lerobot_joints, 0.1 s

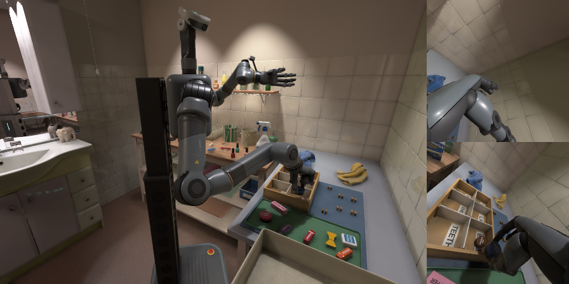R joints -12 35 -16 127 20 -59 7, 481 -240 117, 13 -4 -99, 92 37 11, 19, tips 16 22 123, 25 69 125, 6 45 63, -14 42 56. L joints 39 62 -10 137 -147 64 -21, 532 66 567, 59 -79 14, -79 -54 30, 96, tips 17 13 122, 29 -106 123, 6 -107 125, -18 -107 121. Torso joints 763. Base. Camera 32 -875 552, 13 94 -32, 99 -14 -1
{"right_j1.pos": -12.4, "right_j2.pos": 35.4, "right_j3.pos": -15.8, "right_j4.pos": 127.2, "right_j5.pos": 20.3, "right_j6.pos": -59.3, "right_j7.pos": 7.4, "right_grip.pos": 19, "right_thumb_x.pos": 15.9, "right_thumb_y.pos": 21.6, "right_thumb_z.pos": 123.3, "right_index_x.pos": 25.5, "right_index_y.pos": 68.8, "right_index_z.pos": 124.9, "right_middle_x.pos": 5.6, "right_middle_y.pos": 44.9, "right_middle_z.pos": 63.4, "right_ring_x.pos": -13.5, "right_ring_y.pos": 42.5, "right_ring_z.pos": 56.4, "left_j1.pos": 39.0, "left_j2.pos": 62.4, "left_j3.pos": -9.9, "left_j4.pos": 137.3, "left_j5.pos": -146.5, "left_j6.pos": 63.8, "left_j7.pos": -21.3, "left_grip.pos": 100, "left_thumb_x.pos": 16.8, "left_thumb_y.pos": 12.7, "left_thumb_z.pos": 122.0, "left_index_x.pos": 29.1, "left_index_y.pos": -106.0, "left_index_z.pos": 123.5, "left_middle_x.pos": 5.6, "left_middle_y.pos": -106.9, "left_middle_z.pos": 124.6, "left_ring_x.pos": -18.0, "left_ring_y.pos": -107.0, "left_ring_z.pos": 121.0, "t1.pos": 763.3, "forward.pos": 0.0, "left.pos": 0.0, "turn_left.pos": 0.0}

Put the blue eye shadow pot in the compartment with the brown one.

{"right_j1.pos": -8.8, "right_j2.pos": 38.9, "right_j3.pos": -16.7, "right_j4.pos": 126.0, "right_j5.pos": 30.5, "right_j6.pos": -58.1, "right_j7.pos": 1.1, "right_grip.pos": 4, "right_thumb_x.pos": 19.2, "right_thumb_y.pos": 37.5, "right_thumb_z.pos": 119.6, "right_index_x.pos": 24.5, "right_index_y.pos": 53.7, "right_index_z.pos": 120.8, "right_middle_x.pos": 5.6, "right_middle_y.pos": 45.0, "right_middle_z.pos": 63.4, "right_ring_x.pos": -13.4, "right_ring_y.pos": 42.5, "right_ring_z.pos": 56.3, "left_j1.pos": 39.0, "left_j2.pos": 62.4, "left_j3.pos": -9.9, "left_j4.pos": 137.3, "left_j5.pos": -146.5, "left_j6.pos": 63.8, "left_j7.pos": -21.3, "left_grip.pos": 100, "left_thumb_x.pos": 16.8, "left_thumb_y.pos": 12.6, "left_thumb_z.pos": 122.0, "left_index_x.pos": 29.1, "left_index_y.pos": -105.9, "left_index_z.pos": 123.5, "left_middle_x.pos": 5.6, "left_middle_y.pos": -106.9, "left_middle_z.pos": 124.6, "left_ring_x.pos": -18.0, "left_ring_y.pos": -107.0, "left_ring_z.pos": 121.0, "t1.pos": 763.3, "forward.pos": 0.1, "left.pos": 0.0, "turn_left.pos": 0.0}
